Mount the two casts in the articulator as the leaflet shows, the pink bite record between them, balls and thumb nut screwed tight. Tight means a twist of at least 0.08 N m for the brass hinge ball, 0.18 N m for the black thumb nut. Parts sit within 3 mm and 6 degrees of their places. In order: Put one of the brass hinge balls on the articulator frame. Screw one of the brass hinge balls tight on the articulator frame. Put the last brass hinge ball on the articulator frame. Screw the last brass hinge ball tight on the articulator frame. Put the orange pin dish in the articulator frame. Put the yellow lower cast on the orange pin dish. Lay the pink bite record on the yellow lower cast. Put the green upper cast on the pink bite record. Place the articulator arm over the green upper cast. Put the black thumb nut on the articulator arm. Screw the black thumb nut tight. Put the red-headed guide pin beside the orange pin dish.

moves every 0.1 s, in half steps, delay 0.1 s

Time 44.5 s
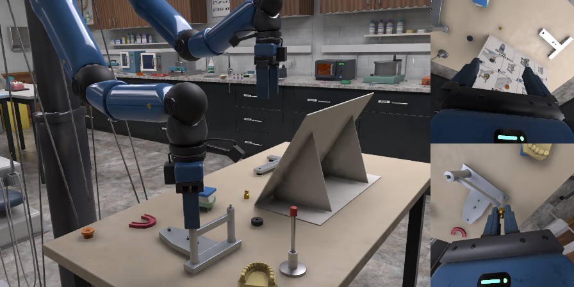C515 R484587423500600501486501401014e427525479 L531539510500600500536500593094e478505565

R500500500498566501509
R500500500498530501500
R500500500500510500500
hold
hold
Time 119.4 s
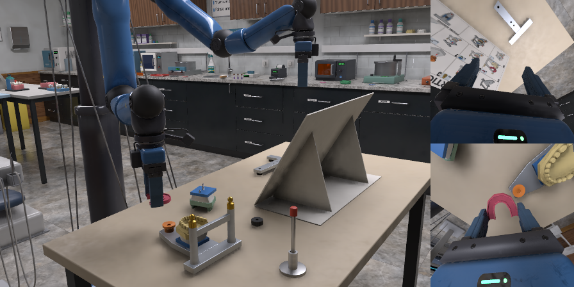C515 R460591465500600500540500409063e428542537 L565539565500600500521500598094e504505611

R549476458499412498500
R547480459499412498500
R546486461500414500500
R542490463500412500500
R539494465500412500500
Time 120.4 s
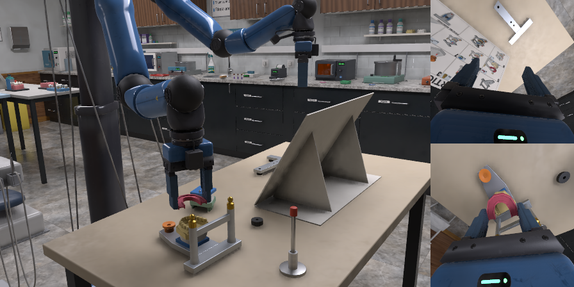C515 R482586444500600500587500550063e443533514 L565539565500600500521500598094e504505611

R500526496500464500500
hold
hold
R500498500500500500500
hold
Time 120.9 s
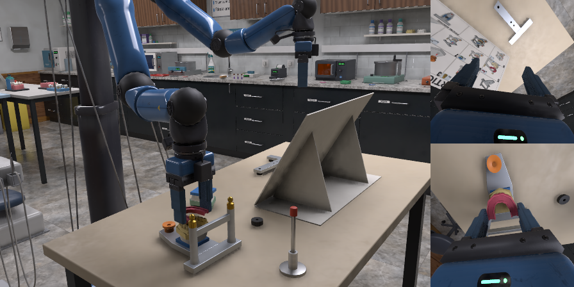C515 R483591443500600500569499573063e444532512 L565539565500600500521500598094e504505611

R500500500
R500506500
R500510500498500501500
R500512500
R500512500
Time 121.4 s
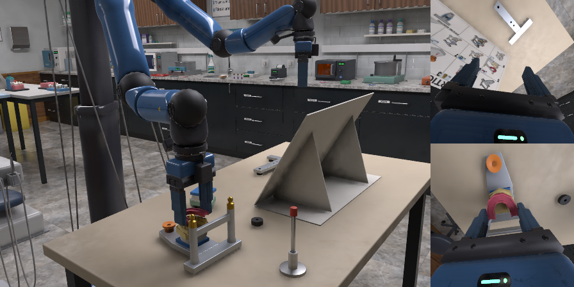C515 R483593442500600500568500573063e444532512 L565539565500600500521500598094e504505611

R500510500
R498510501
hold
hold
hold
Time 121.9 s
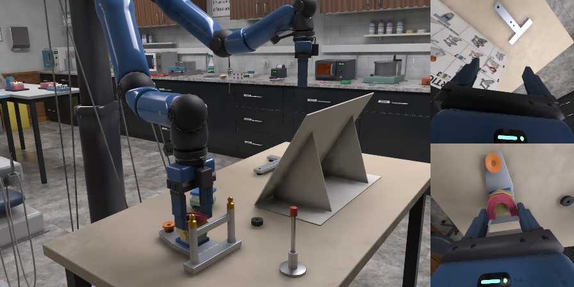C515 R483595442500600500568500573063e444532512 L565539565500600500521500598094e504505611

R500506500500498500514
R500506500500498500513
hold
hold
hold
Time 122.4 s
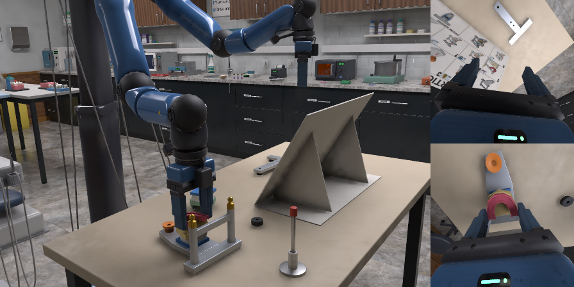C515 R483595442500600500568500573072e444532512 L565539565500600500521500598094e504505611

hold
R498494501
R498480501
R498464505
R498450525500498500500
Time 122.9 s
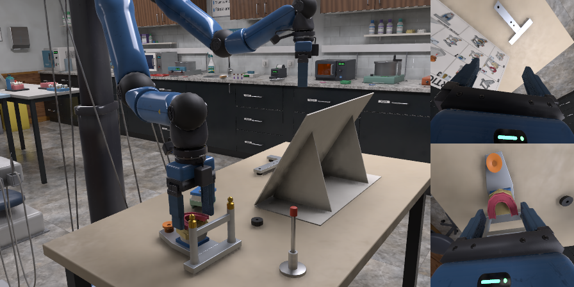C515 R483593442500600500568500573076e444532512 L565539565500600500521500598094e504505611

R499448551500492500497
R500464586501482502500
R499486613501476502500
R500504625502476499500
R503516626502478499500
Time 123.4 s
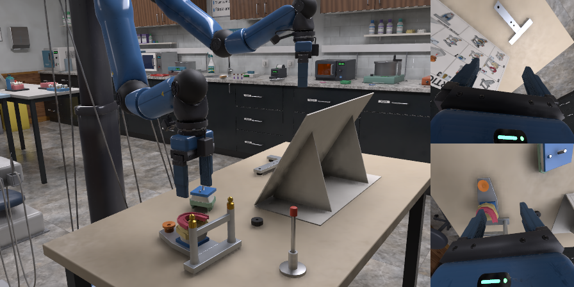C515 R483584463500600499557501582073e439538526 L565539565500600500521500598094e504505611

R507516626503482501500
R508510624503486501500
R508506604502490499500
R507506578502494499500
R504506542
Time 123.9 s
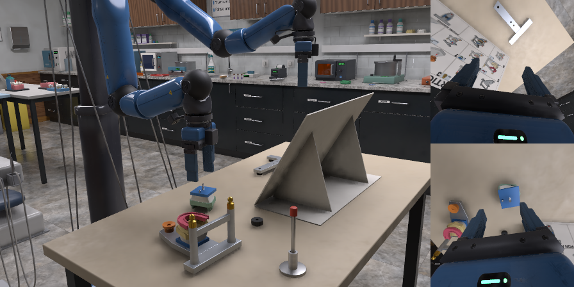C515 R485587494500600500545500589073e427543546 L565539565500600500521500598094e504505611

hold
hold
R500500500500500500500
hold
R499502503
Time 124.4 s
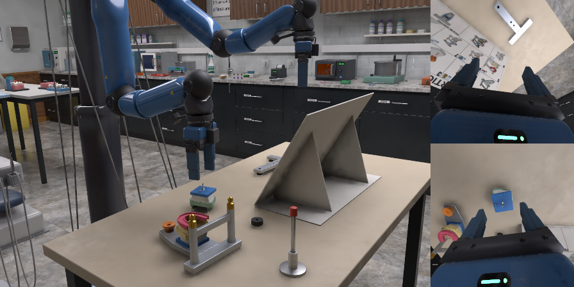C515 R486587498500600500545500589073e425543548 L565539565500600500521500598094e504505611

R501518502
R501536502
R500546500
R500548500
R500536500
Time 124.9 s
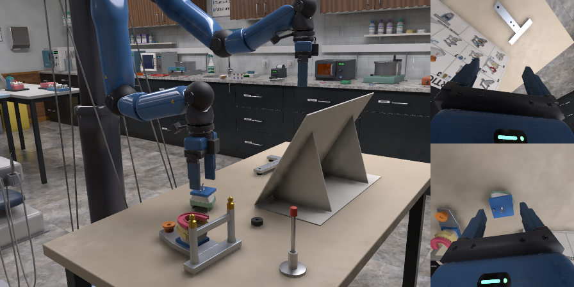C515 R486596498500600500545500589073e425543548 L565539565500600500521500598094e504505611

R500522500500500500460
R500510500500500500460
R500504500499500498460
R500500500
R500498500500500500500
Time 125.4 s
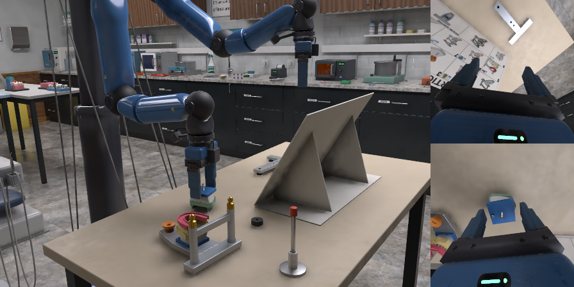C515 R486600498500600500545500589068e424543549 L565539565500600500521500598094e504505611

R500498500500500500460
R500500500500500500490
R500500500500500500490
R500500500500500500490
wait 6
R502500499
hold
hold
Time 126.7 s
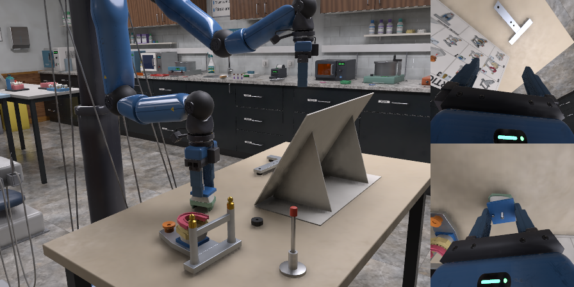C515 R486600498500600500545500589051e424543549 L565539565500600500521500598094e504505611

hold
R500490500
R498474496500498500500
R499452474500482500500
R497434446500464500500
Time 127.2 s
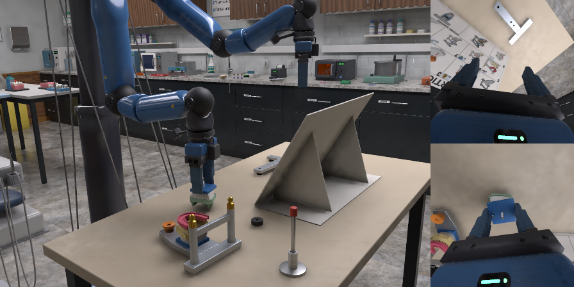C515 R486597497500600500542500591051e424543549 L565539565500600500521500598094e504505611

R497426418500444500500
R499428397498424501500
R500436385498414501500
R498446380499412503500
R492466376498412501500
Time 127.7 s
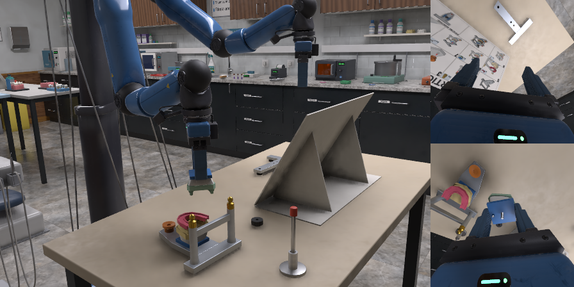C515 R486578471501600500479500598051e436541534 L565539565500600500521500598094e504505611

R487488376500418500500
R484510397500436500500
R485524428497458499500
R490520463497478499500
hold
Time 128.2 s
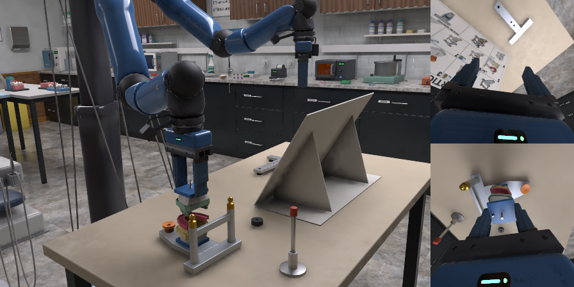C515 R482579444500600501428500569051e443533513 L565539565500600500521500598094e504505611

R501500502
hold
hold
R500504500
R500510500
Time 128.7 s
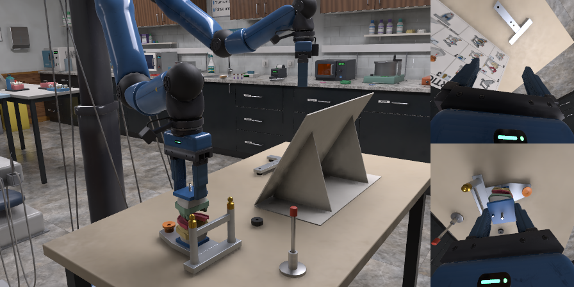C515 R482580444500600500427500568051e443533513 L565539565500600500521500598094e504505611

R501512502
R501510502
R499510503
R498508501
R498504501
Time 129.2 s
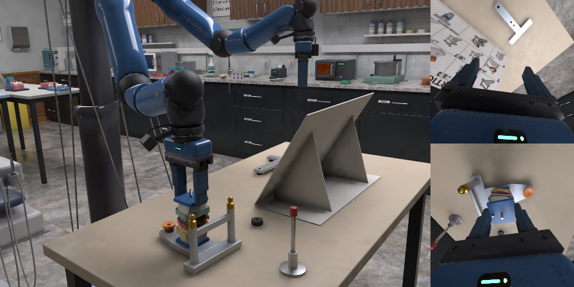C515 R482583444500600500427500568051e443533513 L565539565500600500521500598094e504505611

hold
R500504500
hold
R500506500500500500514
R500506500498500501512
hold
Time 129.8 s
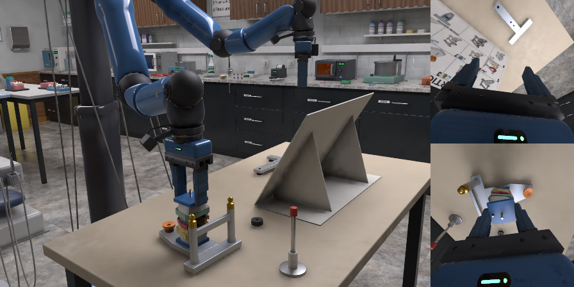C515 R482583444500600500427500568051e443533513 L565539565500600500521500598094e504505611

hold
R500494500 L502498504499498498500
R498464501 L503496531493492485500
R500438504500500500488 L504494562489486470500
R511448528 L504490591484482461500
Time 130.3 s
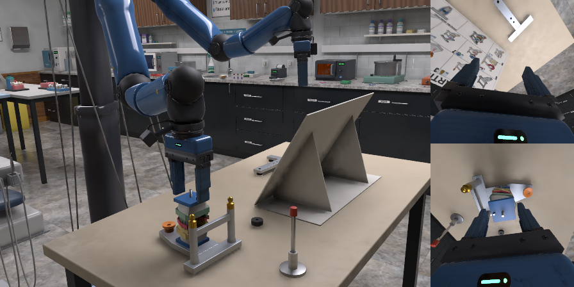C515 R482579443500600500427500568057e443533513 L565539569508600497517502599094e503509613

R525474555 L506486609485476458500
R539492581 L508484618486472460500
R553500601 L508482619490472463500
R557506610 L507480620491472467500
R557510610 L507480620491474471500
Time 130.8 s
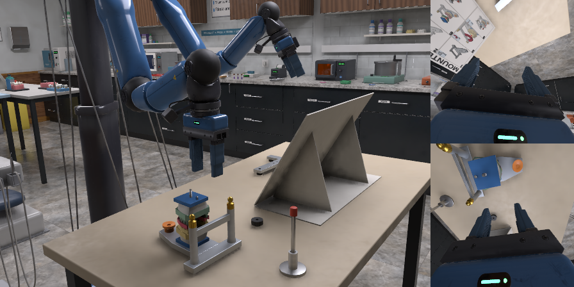C515 R492574464500600499427500568051e444536522 L567534600545589491496512599094e487530632

R557514610 L505480621493474475500
R557516610 L501478623494474478500
R556520608 L500480621495476485500
R556522608 L500482621496476491500
R556524608 L500484621494478496500
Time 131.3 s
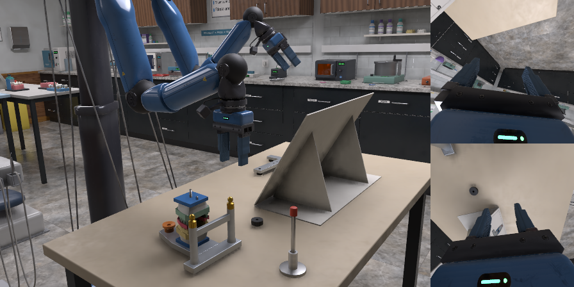C515 R508578494500600499427500568051e444540535 L568529633563578498476522595094e476538647

R556528608 L499486619495480502500
R556530608 L498490606495484509500
R556532608 L496494588496490515500
R554532607 L497498552497494512500
R552532608 L499500518
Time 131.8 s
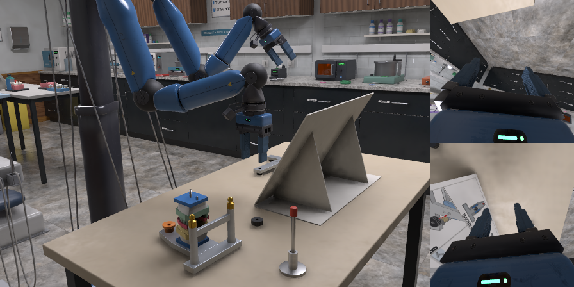C515 R523586524499600499427500568051e447540543 L568526661557582502461525589094e479537657

R550532609
R550528609
R549526612 L499498498
R550522614
R548520614
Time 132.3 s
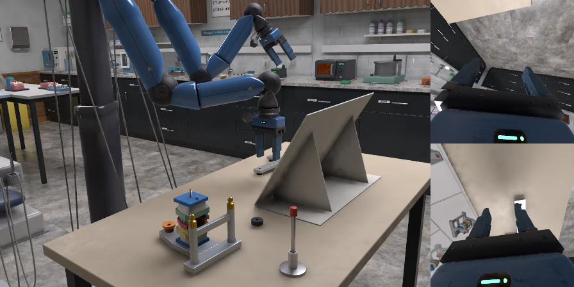C515 R537595554499600499427500568051e456537551 L568526662557582503461524589094e480536657

R546518615
R539516601
R532516580
R519510546
R507502515
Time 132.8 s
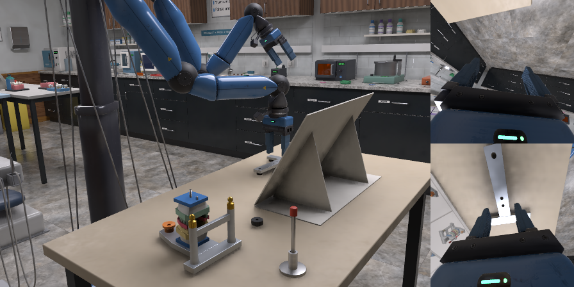C515 R547600580499600499427500568051e470529561 L568526662556582503461524589094e481536657

R502500499502502499500
hold
R500500500
R501514502
R503530501
